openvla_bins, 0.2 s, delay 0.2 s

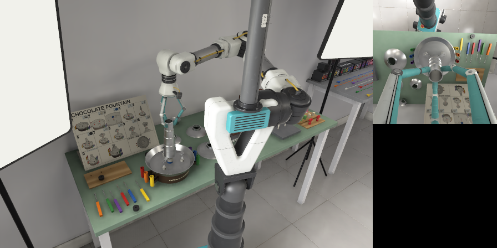R -76 -4 1192, -2 85 52, -100 1 -6, 33, tips 0 -20 198, 20 12 199, -22 13 199. Base. Camera 907, 1 -85 -52

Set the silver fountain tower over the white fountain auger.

128 129 129 128 128 128 27 128 127 128 128 129 128 128 128 128 128 128 128
